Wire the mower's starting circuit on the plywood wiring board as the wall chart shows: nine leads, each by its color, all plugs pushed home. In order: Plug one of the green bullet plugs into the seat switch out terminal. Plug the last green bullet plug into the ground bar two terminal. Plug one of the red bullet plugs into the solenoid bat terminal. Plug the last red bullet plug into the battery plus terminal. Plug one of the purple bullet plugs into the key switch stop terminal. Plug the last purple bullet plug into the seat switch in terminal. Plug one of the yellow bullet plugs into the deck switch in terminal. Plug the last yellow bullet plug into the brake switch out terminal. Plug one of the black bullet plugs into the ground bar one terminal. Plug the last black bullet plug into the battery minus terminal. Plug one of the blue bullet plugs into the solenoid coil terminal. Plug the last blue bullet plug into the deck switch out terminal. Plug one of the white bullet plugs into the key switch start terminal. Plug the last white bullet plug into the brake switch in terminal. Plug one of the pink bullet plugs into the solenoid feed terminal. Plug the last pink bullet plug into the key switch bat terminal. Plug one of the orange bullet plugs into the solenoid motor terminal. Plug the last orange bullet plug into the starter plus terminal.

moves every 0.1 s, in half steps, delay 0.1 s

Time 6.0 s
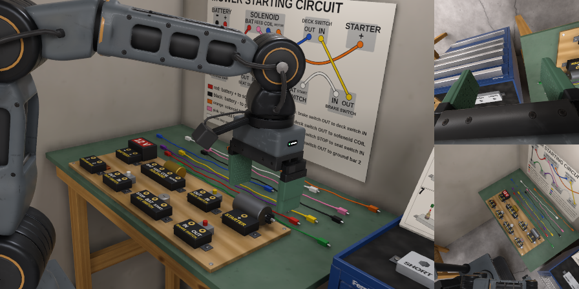C520 R516572400500600500440500580094e433517391

hold
B500500502
B499500509
B499500519
B498500529
B497500538
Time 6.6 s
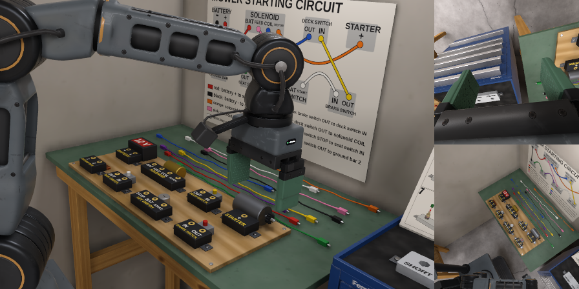C520 R515572403500600500438500578094e432517392

R499500501 B496500546
B496500553
B496500561
B495500566
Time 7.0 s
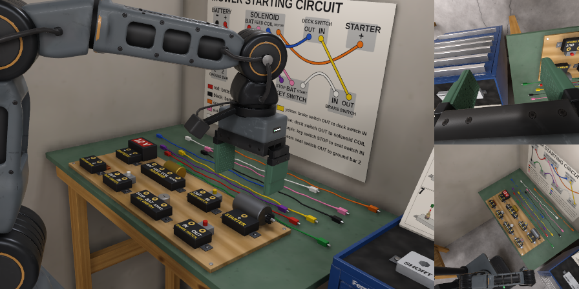C520 R511572415500600500429500570094e430517393

B494500572
B494500576
B494500580
R501500502 B494499583
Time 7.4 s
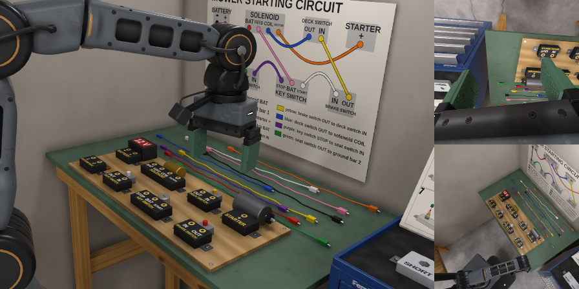C520 R498572435500600500414500552094e424517395

B494499584
B493499586
B493499584
B494499582
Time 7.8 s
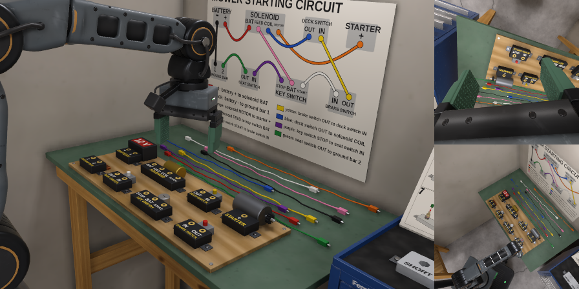C520 R481572453500600500404500529094e419517396

B494499578
B494499575
B495499570
B496500564
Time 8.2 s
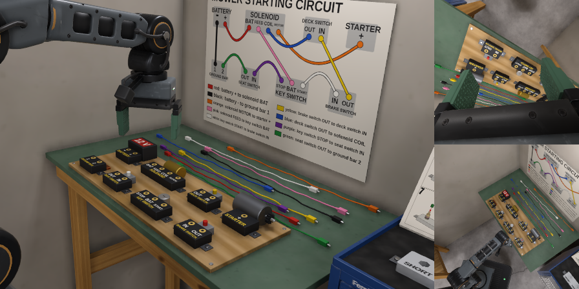C520 R461572465500600500400500507094e413517395

B496500557
B496500550
B497500541
B497500532
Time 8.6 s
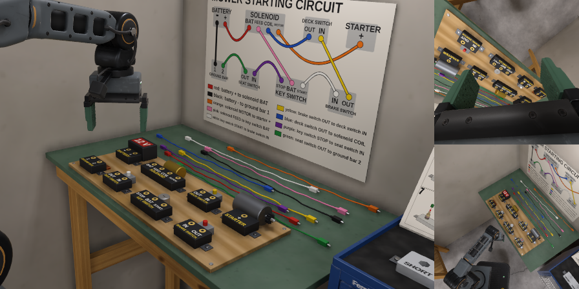C520 R447572470500600500400500492094e411517394

R502500500 B498500524
B499500515
R502500500
B507500504
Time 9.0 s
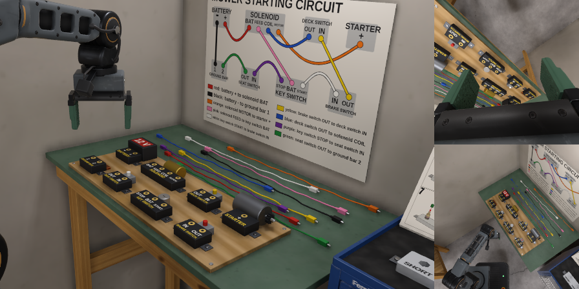C520 R440572472500600500401500484094e409517394

B519500509
B532500517
B542501524
B551501529
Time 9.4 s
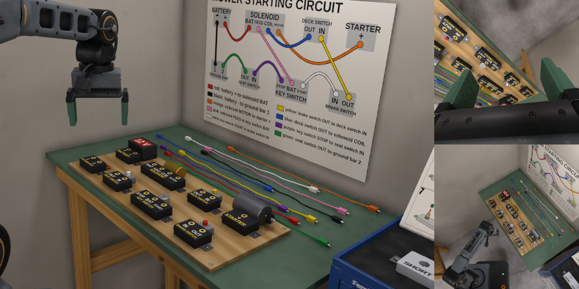C520 R436572479500600500402500482094e407517400

B558502532
B564502534
R497500501 B567502536
B566502534
